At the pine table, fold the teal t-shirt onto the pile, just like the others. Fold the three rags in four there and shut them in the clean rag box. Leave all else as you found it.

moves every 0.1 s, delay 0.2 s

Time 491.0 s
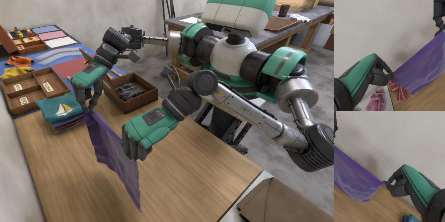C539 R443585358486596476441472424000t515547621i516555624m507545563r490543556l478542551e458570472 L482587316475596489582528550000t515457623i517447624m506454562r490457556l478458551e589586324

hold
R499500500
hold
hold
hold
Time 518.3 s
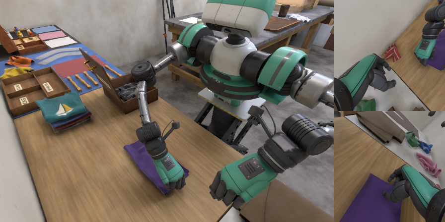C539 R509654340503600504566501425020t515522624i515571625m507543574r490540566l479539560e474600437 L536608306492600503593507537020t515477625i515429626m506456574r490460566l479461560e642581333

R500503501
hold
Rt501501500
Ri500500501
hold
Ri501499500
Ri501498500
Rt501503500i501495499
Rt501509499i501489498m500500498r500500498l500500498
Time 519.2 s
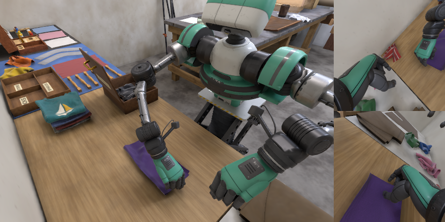C539 R509654340504600503566500425020t515522624i515572626m507543574r490540566l479539560e473600437 L536608306492600503593507537020t515477625i515429626m506456574r490460566l479461560e642581333

R500504501t501516497i502483496m500500497r500500497l501500497
Rt502521494i503481494m500500497r500500497
Rt502526491i503478491m500500497r500500497l501501497
Rt501514495i501488496m500500497r500500497
R500502500t500506499i500496500m500500497r500500497l500500498
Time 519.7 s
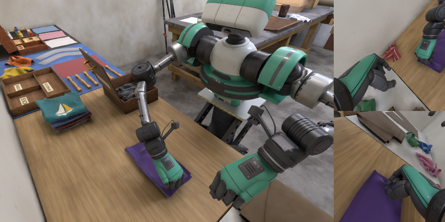C539 R509655340504600504566500425000t516538621i517553621m507543571r490540563l479539557e473600437 L536608306492600503593507537020t515477625i515429626m506456574r490460566l479461560e642581333

R500503500t500503500i500499501m500500497r500500497l500500498
Rt500501501i500500501m500500497l500500498
Rt500500501r500500498
Rt500499501i500501501m499500500r500501500
Rt499495501i499505501m499501503r500500503l501499502
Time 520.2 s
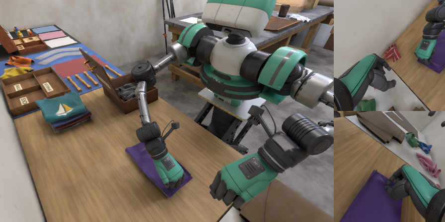C539 R509654340504600503566500425000t516538622i517554623m507543566r490540559l479540553e474601437 L536608306491600503593507537020t515477625i515429626m506456574r490460566l479461560e642581333

Rt499492502i498509502m500500504r500499504l500499505
Rt499491502i498510502m500500503r499502505
Rt499490502i499510502m500500502r499501504l500500503
Rt499489503i499511502m500500502r500501503
Rt498489503i498511502m500500502l500500502
Rt499493502i499507502m500500504
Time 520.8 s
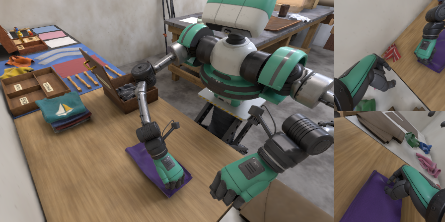C539 R509654340504600503566500425000t516536623i516558624m506544570r490541564l478539558e474601437 L536608306492600503593507537020t515477625i515429626m506456574r490460566l479461560e642581333

R499504501t499500500i499501500m500500503
R499504501t500507498i501493498m500500499r500500498l501501498
Rt501511497i502488497m500500497r500500497
Rt501512496i502488496m500500497l501501497
Rt502520492i504480491m500500497r500500497l500500498
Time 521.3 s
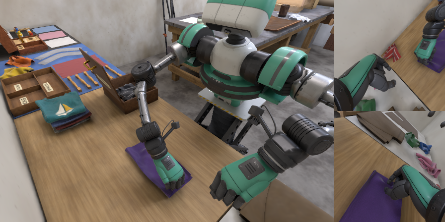C539 R509654340504600503566500425001t516536623i516559624m506543573r490541565l478539559e473601437 L536608306492600503593507537020t515477625i515429626m506456574r490460566l479461560e642581333

Rt503525488i505475487m500500497r500500497l500500498
Rt504534480i507467479m500500497r500500497l500500498
R499504501t504533481i507467480m500500497r500500497l501501498
Rt504531482i507468481m500500497l500501498
Rt504533481i507466479m500500497r500501497l500501498
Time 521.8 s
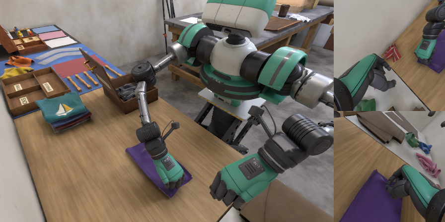C539 R509654340504600503566500425000t516542622i516555623m507544568r490541560l479540555e474601437 L536608306492600503593507537020t515477625i515429626m506456574r490460566l479461560e642581333

Rt505535478i508464476m500500497l500500498
Rt505536478i508463476m500501498l500501498
Rr499501499
Ri508463475m500501499
Rr499501499
